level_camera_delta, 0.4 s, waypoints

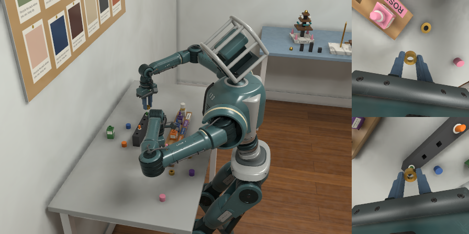R -156 1082 1808, 0 100 0, -68 0 -74, 27. L -88 1107 1415, 0 100 0, 26 0 -96, 26. Base. Camera 1208, 0 54 84, 100 0 0

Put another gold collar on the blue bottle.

R603495445500396498474 L535472581500441500474 B500500500
